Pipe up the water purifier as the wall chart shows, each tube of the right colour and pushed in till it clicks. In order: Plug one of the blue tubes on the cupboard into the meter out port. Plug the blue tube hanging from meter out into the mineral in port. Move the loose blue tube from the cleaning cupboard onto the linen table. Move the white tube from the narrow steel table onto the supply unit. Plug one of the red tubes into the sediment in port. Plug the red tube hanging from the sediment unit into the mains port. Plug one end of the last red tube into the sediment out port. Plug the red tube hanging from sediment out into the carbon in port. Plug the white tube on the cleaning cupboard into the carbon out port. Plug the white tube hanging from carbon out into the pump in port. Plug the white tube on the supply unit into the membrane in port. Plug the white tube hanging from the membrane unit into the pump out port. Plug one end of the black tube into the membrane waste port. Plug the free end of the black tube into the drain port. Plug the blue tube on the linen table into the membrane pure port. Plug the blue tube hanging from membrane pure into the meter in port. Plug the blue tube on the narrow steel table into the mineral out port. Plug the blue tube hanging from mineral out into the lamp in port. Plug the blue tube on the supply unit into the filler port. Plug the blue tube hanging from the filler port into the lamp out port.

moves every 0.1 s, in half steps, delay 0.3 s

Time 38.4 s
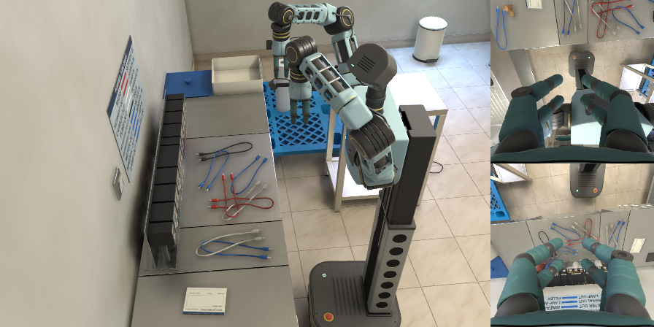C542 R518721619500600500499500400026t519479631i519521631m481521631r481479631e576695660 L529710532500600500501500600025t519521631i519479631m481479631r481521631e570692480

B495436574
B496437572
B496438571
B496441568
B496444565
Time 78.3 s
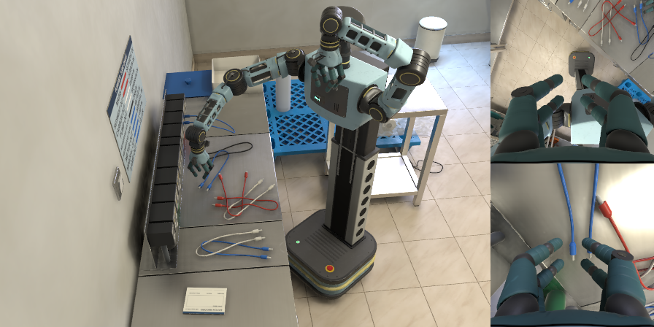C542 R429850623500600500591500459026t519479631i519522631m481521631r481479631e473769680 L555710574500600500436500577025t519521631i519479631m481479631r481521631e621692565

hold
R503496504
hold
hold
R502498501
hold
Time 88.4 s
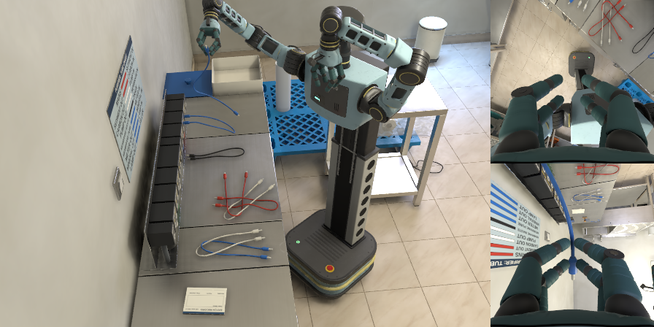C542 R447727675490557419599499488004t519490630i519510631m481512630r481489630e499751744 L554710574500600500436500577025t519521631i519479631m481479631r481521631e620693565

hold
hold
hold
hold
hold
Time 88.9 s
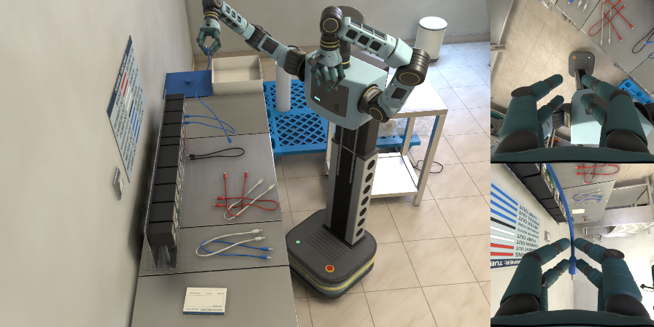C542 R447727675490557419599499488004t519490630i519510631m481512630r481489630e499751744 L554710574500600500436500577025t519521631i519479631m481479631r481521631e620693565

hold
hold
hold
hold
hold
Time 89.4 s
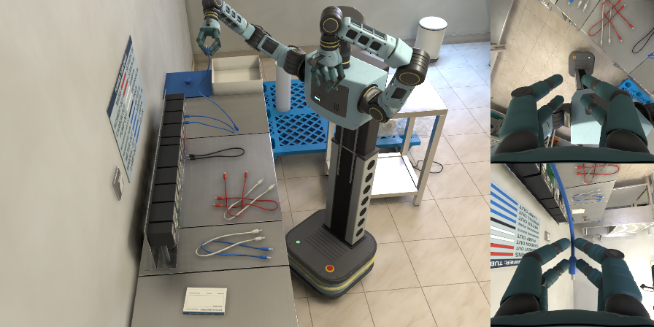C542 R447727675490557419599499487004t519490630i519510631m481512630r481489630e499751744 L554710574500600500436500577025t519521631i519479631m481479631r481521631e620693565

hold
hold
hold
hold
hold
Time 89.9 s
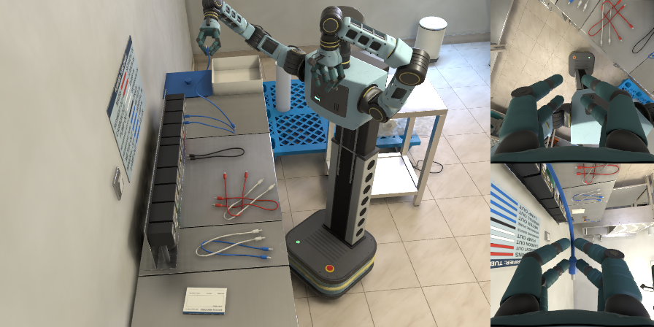C542 R447727675490557419599499488004t519490630i519510631m481512630r481489630e499751744 L554710574500600500436500577025t519521631i519479631m481479631r481521631e620693565

hold
hold
hold
hold
hold
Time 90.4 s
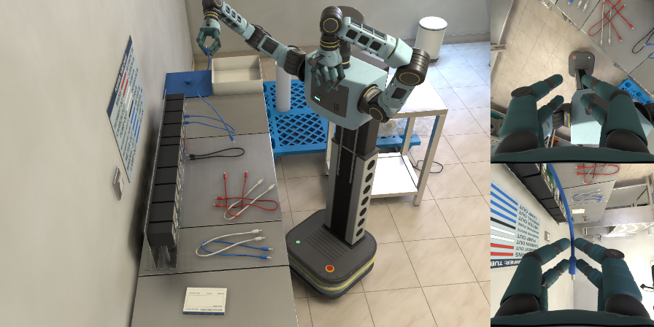C542 R447727675490557419599499488004t519490630i519510631m481512630r481489630e499751744 L554710574500600500436500577025t519521631i519479631m481479631r481521631e620693565

hold
hold
hold
hold
hold
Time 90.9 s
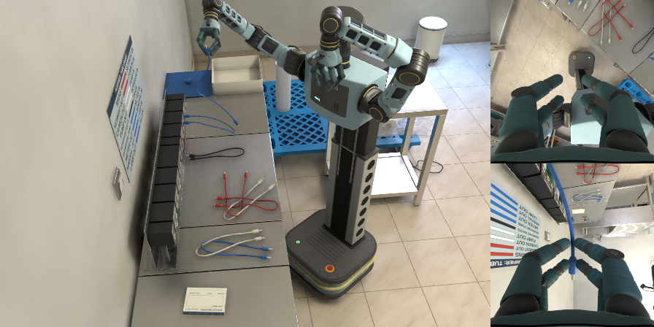C542 R447727675490557419599499487004t519490630i519510631m481512630r481489630e499751744 L554710574500600500436500577025t519521631i519479631m481479631r481521631e620693565

hold
hold
hold
hold
hold
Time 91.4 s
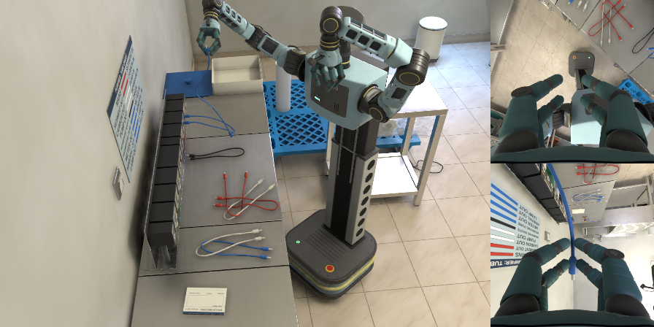C542 R447727675490557419599499488004t519490630i519510631m481512630r481489630e499751744 L554710574500600500436500577025t519521631i519479631m481479631r481521631e620693565

hold
hold
hold
hold
hold
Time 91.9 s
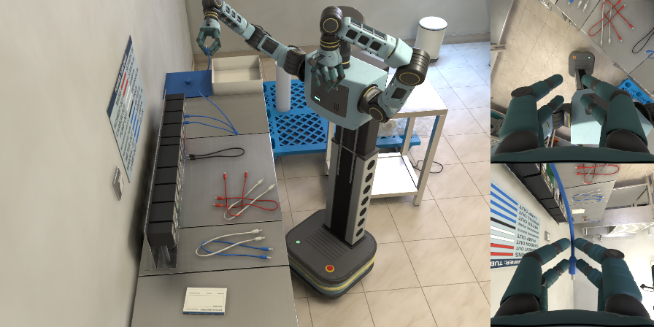C542 R447727675490557419599499487004t519490630i519510631m481512630r481489630e499751744 L554710574500600500436500577025t519521631i519479631m481479631r481521631e620693565

hold
hold
hold
hold
hold
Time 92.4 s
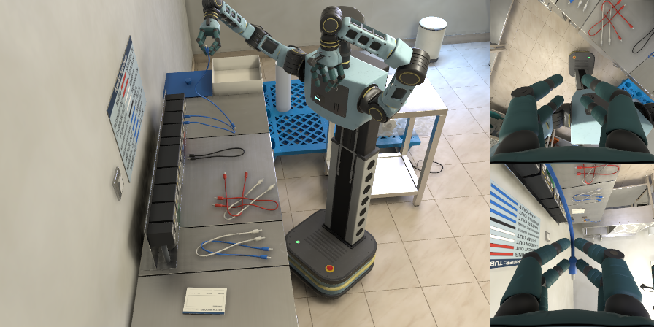C542 R447727675490557419599499488004t519490630i519510631m481512630r481489630e499751744 L554710574500600500436500577025t519521631i519479631m481479631r481521631e620693565

hold
hold
hold
hold
hold
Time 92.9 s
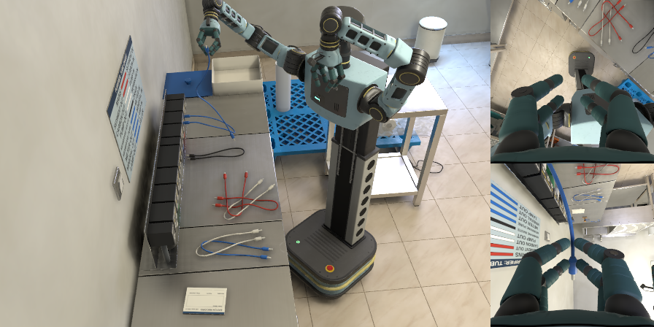C542 R447727675490557419599499488004t519490630i519510631m481512630r481489630e499751744 L554710574500600500436500577025t519521631i519479631m481479631r481521631e620693565

hold
hold
hold
hold
hold
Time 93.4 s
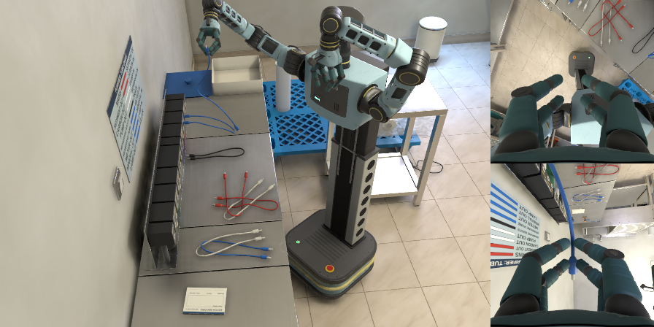C542 R447727675490557419599499487004t519490630i519510631m481512630r481489630e499751744 L554710574500600500436500577025t519521631i519479631m481479631r481521631e620693565

hold
hold
hold
hold
hold
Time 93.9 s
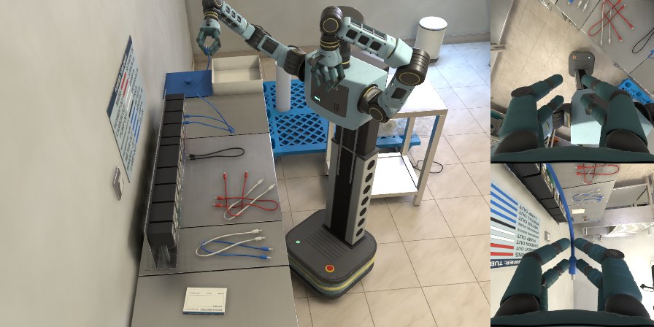C542 R447727675490557419599499488004t519490630i519510631m481512630r481489630e499751744 L554710574500600500436500577025t519521631i519479631m481479631r481521631e620693565

hold
hold
hold
hold
hold
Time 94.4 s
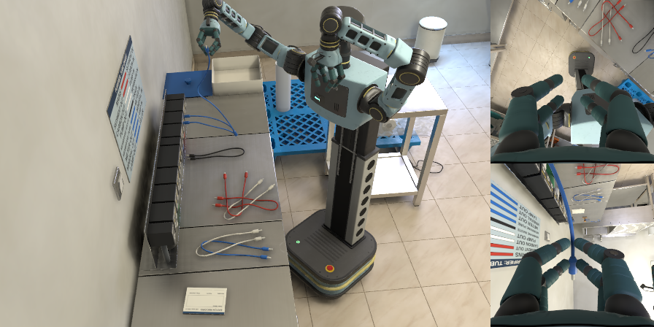C542 R447727675490557419599499488004t519490630i519510631m481512630r481489630e499751744 L554710574500600500436500577025t519521631i519479631m481479631r481521631e620693565

hold
hold
B499499500
B495492501
B487481502
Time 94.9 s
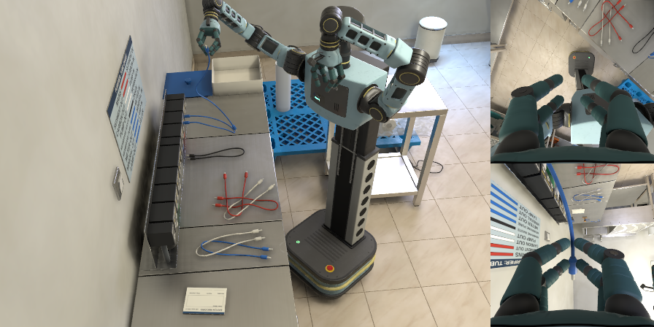C542 R447727675490557419599499487004t519490630i519510631m481512630r481489630e499751744 L554710574500600500436500577025t519521631i519479631m481479631r481521631e620693565

B479470503
B472461503
B468455504
B468453504
B470456504
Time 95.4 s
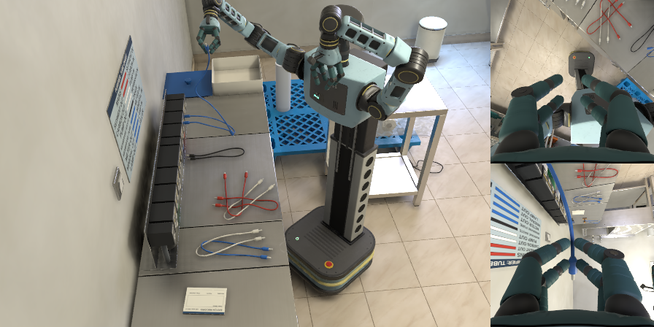C542 R447727681491558419599500488004t519490630i519510631m481512630r481489630e498751753 L555710580500600501436500577025t519521631i519479631m481479631r481521631e620693574

B474463503
R504498484 B481473503
B490485502
hold
hold
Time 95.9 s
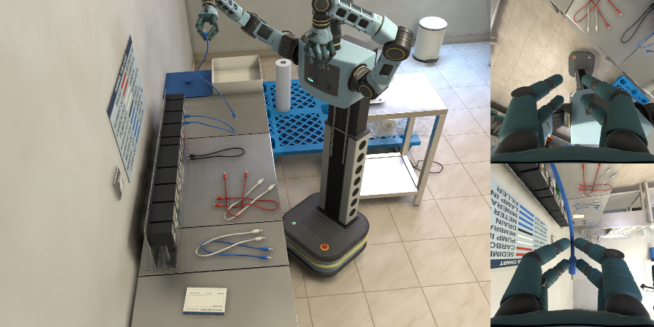C542 R443727712492557418599499489004t519490630i519510631m481512630r481489630e494751780 L552709613500600499435501576025t519521631i519479631m481479631r481521631e619693603

hold
hold
hold
hold
hold
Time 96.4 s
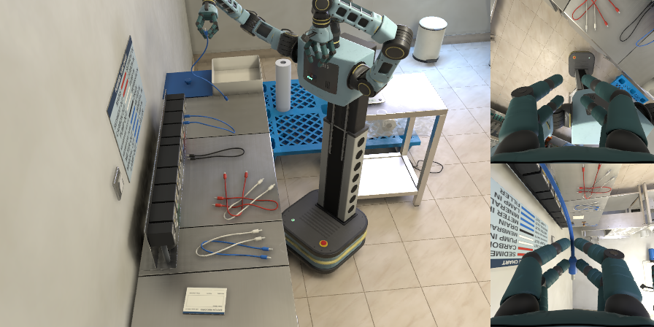C542 R443727713492558419599500490004t519490630i519510631m481512630r481489630e493751784 L553710614500600500435500576025t519521631i519479631m481479631r481521631e619693608

hold
hold
hold
hold
hold
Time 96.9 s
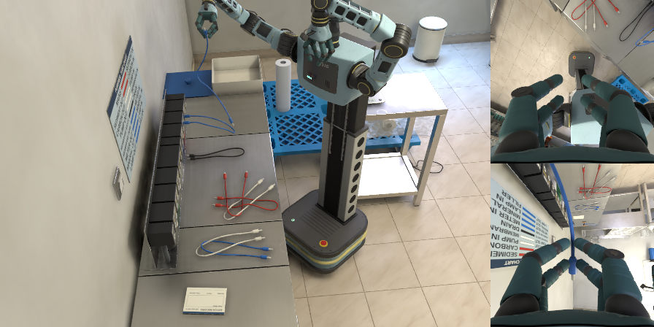C542 R443727715492557418599499490004t519490630i519510631m481512630r481489630e493751784 L552709616500600500435500576025t519521631i519479631m481479631r481521631e618693608

hold
hold
hold
hold
hold
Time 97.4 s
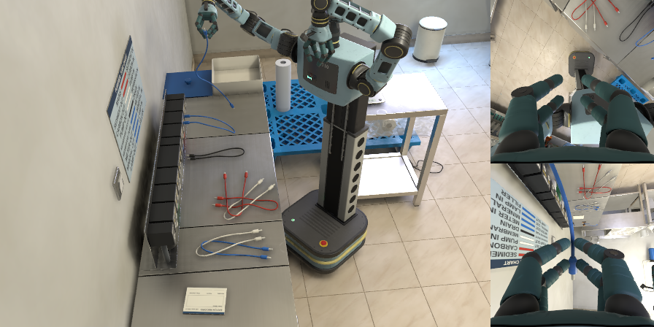C542 R443727715492557418599499490004t519490630i519510631m481512630r481489630e493751784 L552710616500600500435500576025t519521631i519479631m481479631r481521631e618693608

R492524510512500500500
R481554522524498497500
R466588532539498496500
R458610539549498498500
R456622542556498499500
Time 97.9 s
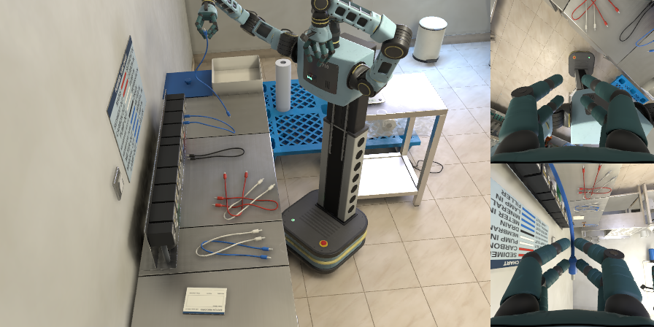C542 R442728715492559420599499490004t519490630i519510631m481512630r481489630e493751784 L552710616500600500435500576025t519521631i519479631m481479631r481521631e618693608

R460628540558498498500
R474634531559498496500
R487638520559498496500
R501642510558498498500
R511644501557498500500
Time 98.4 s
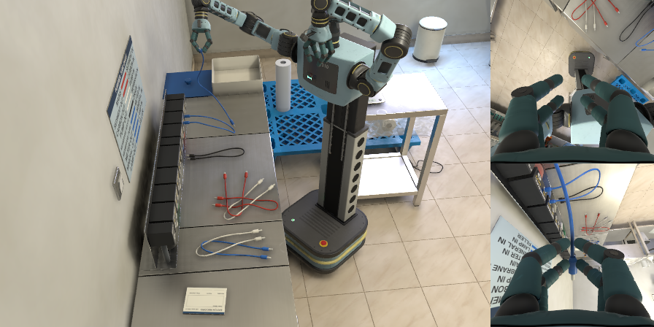C542 R433753724496583445600499492004t519490630i519510631m481512630r481489630e491751783 L552710616500600500435500576025t519521631i519479631m481479631r481521631e618693608

R515646497555498500500
R515646497548496499500
R517644498532496500500
R520644502
R529642509504498502500
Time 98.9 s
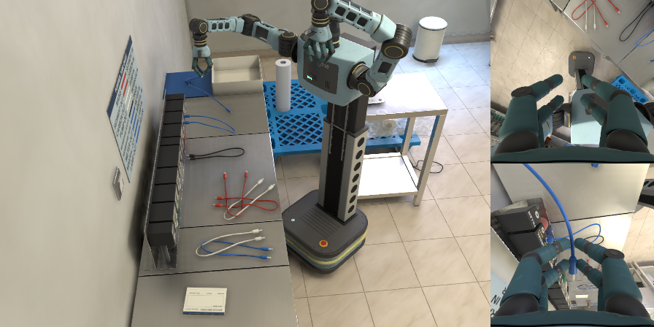C542 R432786727499599486600500493004t519490630i519510631m481512630r481489630e490751782 L552710616500600500435500576025t519521631i519479631m481479631r481521631e618693608

R542638519499498502500e520508518
R559630526e527508522 Le496504503
R569626532
R573622533
R572620535
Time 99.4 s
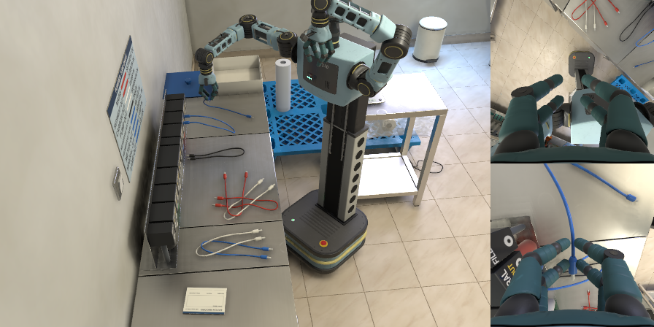C542 R437820729500600501600500495004t519490630i519510631m481512630r481489630e490752782 L552710616500600500435500576025t519521631i519479631m481479631r481521631e618693608

R565610531
R554598526
R540578518
R527558513
R518542508
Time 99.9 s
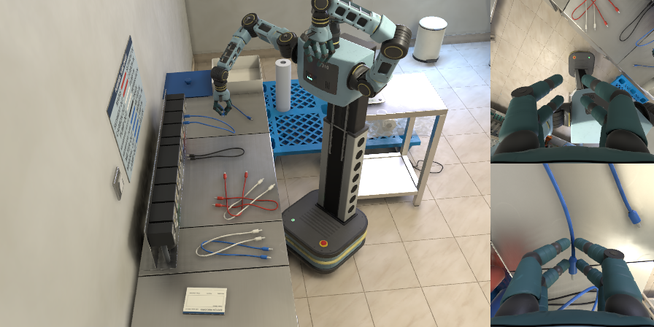C542 R452848736500600500600500496004t519490630i519510631m481512630r481489630e494753785 L552710616500600500435500576025t519521631i519479631m481479631r481521631e618693608

R513532505
R510518503
hold
R504500500
hold
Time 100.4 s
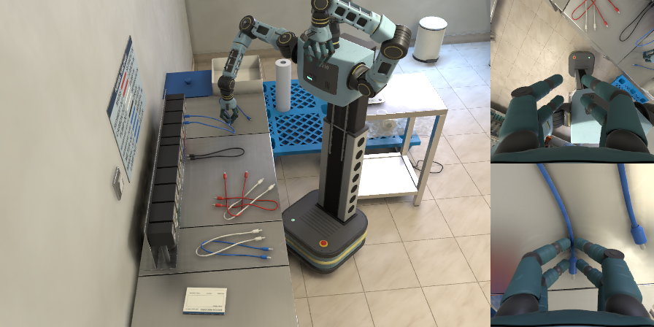C542 R458862739500600500600500496004t519490630i519510631m481512630r481489630e491755783 L552710616500600500435500576025t519521631i519479631m481479631r481521631e618693608

R503498499
hold
hold
R500498500
hold
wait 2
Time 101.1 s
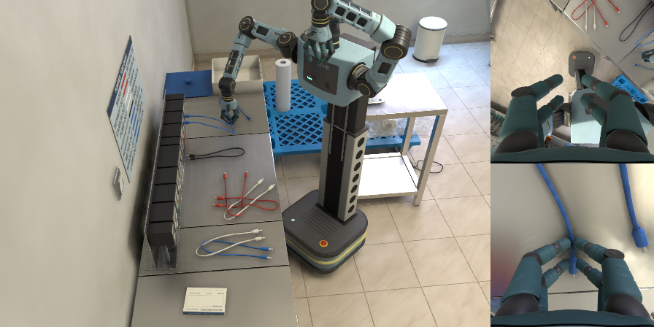C542 R458863739500600500600500496004t519490630i519510631m481512630r481489630e491755783 L552710616500600500435500576025t519521631i519479631m481479631r481521631e618693608

Ri500499500m500473485r500527484
Ri500499500m500490496r500510496
Rt500499500i500501500m500501500r500499500
Rt500496500i500504500m500503500r500497500
Rt500494500i500506500m500505500r500496500
Rt500492500i500509500m500508500r500493499
R502498501r500494500
Rm500502500
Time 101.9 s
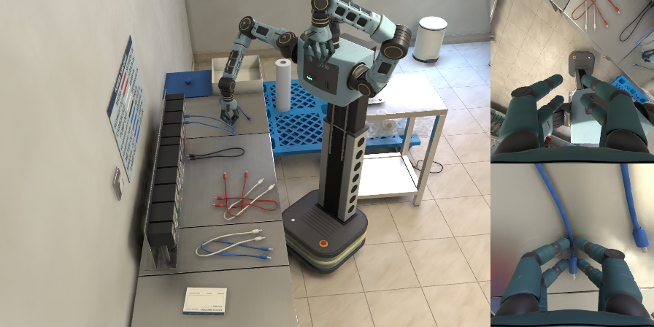C542 R458863739500600500600500496007t519488630i519512631m481515631r481486631e491755783 L552710616500600500435500576025t519521631i519479631m481479631r481521631e618693608

Rt500498500
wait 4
R504498500
hold
hold
hold
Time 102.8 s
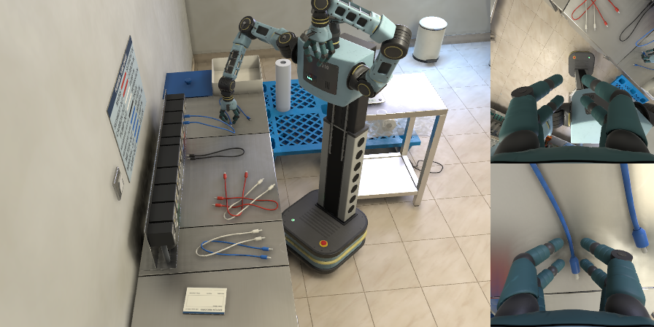C542 R458863739500600500600500496023t519480631i519520631m481520631r481480631e491755783 L552710616500600500435500576025t519521631i519479631m481479631r481521631e618693608

R503466499t500505500i500496500m500496500r500504500
R504432497500502500500t500509500
R509392489500518500500t500504500i500496500r500504500e549478536 Le500498500
R515370481500538500500t500504500i500496500m500496500r500504500e557482538
R522356473500560500500t500502500i500496500m500496500r500504500e555486533
R526356466501574498500i500496500r500504500e540492522
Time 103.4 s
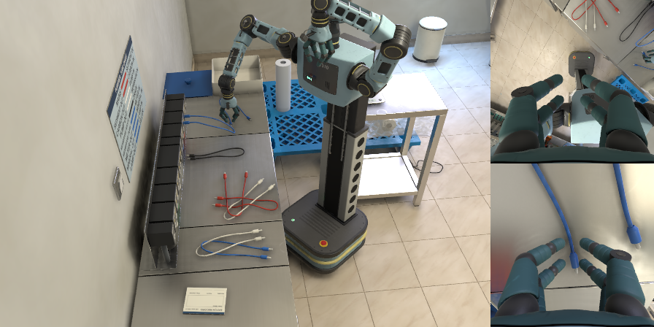C542 R458858739500600500600500495017t519484631i519517631m481518631r481482631e494753785 L552710616500600500435500576025t519521631i519479631m481479631r481521631e618693608

R525376447501584498500t500499500i500499500m500499500r500501500e511502506
R520404422499588497500t500504499i500494498m500494498r500506498
R517444391499588497500t500501500i500499500m500498500r500502500
R514474366499588497500t500504499i500494498m500494498r500506498
R513492352500588500500t500507497i500488495m500489495r500512495
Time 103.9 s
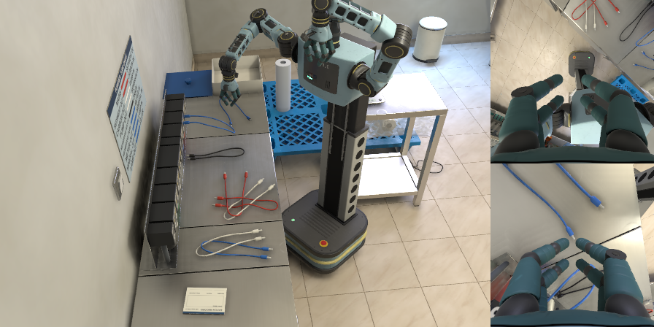C542 R462828732499600500588501452008t519488631i519513631m481513631r481487631e504750791 L553710616500600500435500576025t519521631i519479631m481479631r481521631e618693608

R513498347500586500500t500501500i500498500m500499500r500502500
R514502346499582502500t500497501i500504502m500504502r500496502
R515514353497572501500t500496502
R510552382497548501500e442524390
R504596418m500501501
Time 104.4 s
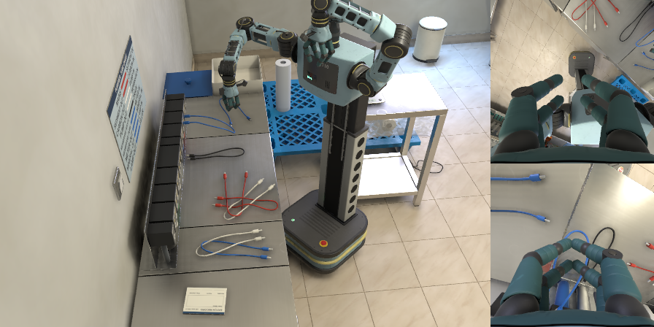C542 R463821703500600501538501407000t519493629i519506629m481507628r481494629e483754776 L552710616500600500435500576025t519521631i519479631m481479631r481521631e618693608

R497630448
R496640466
R496626477
R498604487
R499580493
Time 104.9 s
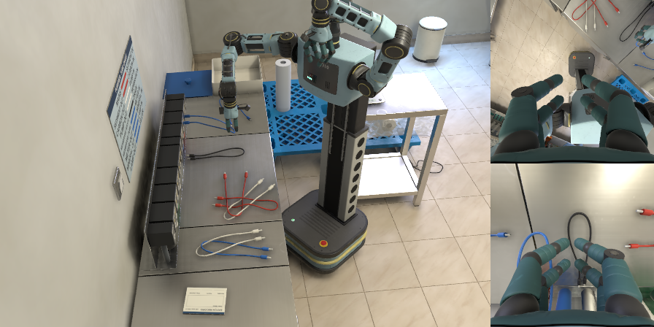C542 R464835679501600501505501400006t519489631i519511631m481511631r481489631e470761752 L553710615500600500435500576025t519521631i519479631m481479631r481521631e619693608

R501564498
R502550501
R501538503
R504522502
hold
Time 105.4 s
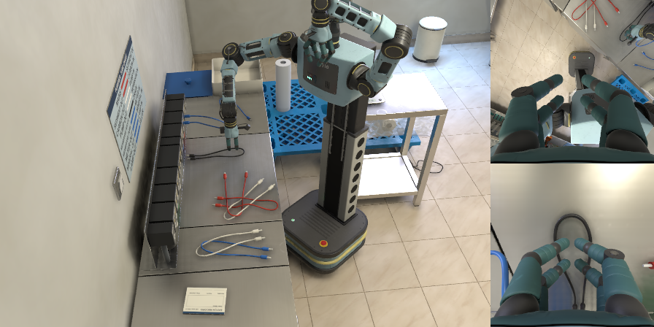C542 R463858675501600501505501400006t519489631i519511631m481511631r481489631e470770744 L552710616500600500435500576025t519521631i519479631m481479631r481521631e619693608

R502502501
hold
hold
hold
hold
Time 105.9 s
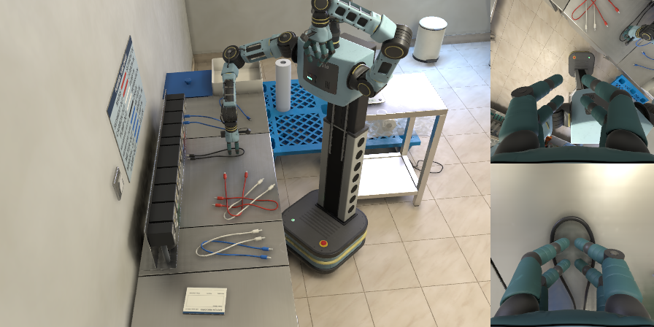C542 R463863675500600500505500400006t519489631i519511631m481511631r481489631e470773742 L552710616500600500435500576025t519521631i519479631m481479631r481521631e619693608

hold
R501498503
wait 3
R519498503500494500500
R538498510500486500500
R559498521500478500500e502494517
R572500531500472500500e502490522
R576500540500468500500
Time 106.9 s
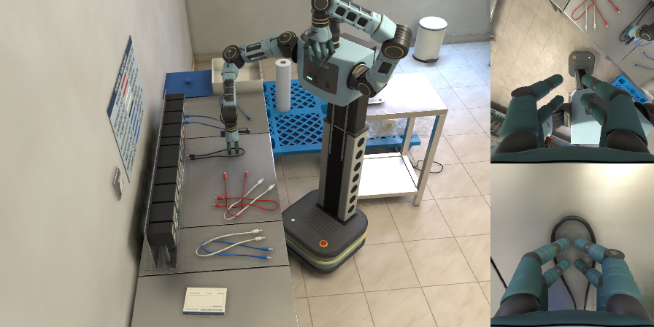C542 R464863676500600500506500400006t519489631i519511631m481511631r481489631e470773743 L552710616500600500435500576025t519521631i519479631m481479631r481521631e619693608

R578500545500466500500
R576498549500466500500
R573498550501468498500
R563500544501472498500
R551500535501478498500
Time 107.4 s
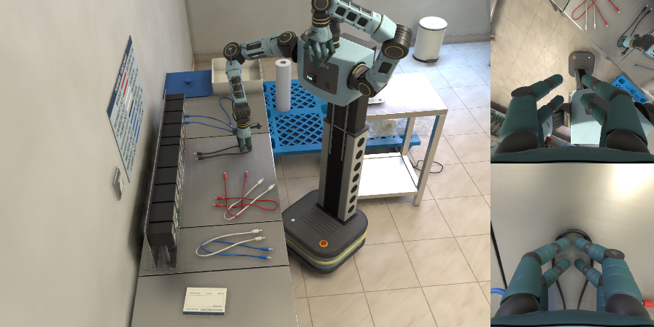C542 R479863682499600500527500404006t519489631i519511631m481511631r481489631e471771749 L552710616500600500435500576025t519521631i519479631m481479631r481521631e619693608

R531500522501486498500
R516494509
R502470496500498500500
R496442491
R492422489
